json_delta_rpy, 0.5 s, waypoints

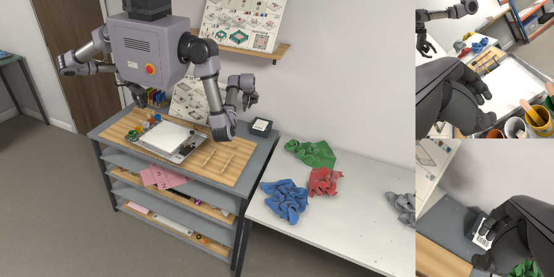R 379 -328 253, -9 0 -100, 100 -1 -9, 31, tips 15 24 124, 22 69 125, 5 70 125, -11 40 66, -27 38 59. L 188 278 188, -9 -22 -97, 13 96 -23, 20, tips 15 -29 124, 22 -64 125, 5 -64 125, -11 -40 66, -27 -38 60. Base. Camera -873 -692 1019, 71 34 -61, 45 -89 2

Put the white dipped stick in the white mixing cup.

{"right": {"position": {"x": 0.2, "y": 0.0, "z": 0.1}, "rotation": {"roll": -0.1, "pitch": 0.0, "yaw": 0.0}, "thumb": {"thumb_x": -0.2, "thumb_y": -0.2, "thumb_z": 0.5}, "index": {"index_x": -0.1, "index_y": 0.9, "index_z": 0.2}, "middle": {"middle_x": 0.0, "middle_y": 0.5, "middle_z": 0.2}, "ring": {"ring_x": -0.1, "ring_y": 0.0, "ring_z": 0.1}, "little": {"little_x": -0.5, "little_y": -0.1, "little_z": -0.7}}, "left": {"position": {"x": 0.2, "y": -0.9, "z": 54.5}, "rotation": {"roll": -0.4, "pitch": 0.0, "yaw": 0.1}, "grip": 0.20, "thumb": {"thumb_x": 0.1, "thumb_y": 0.1, "thumb_z": 0.0}, "index": {"index_x": 0.1, "index_y": 0.6, "index_z": 0.1}, "ring": {"ring_x": -0.2, "ring_y": 0.0, "ring_z": 0.1}, "little": {"little_x": -0.3, "little_y": 0.1, "little_z": 0.1}}}
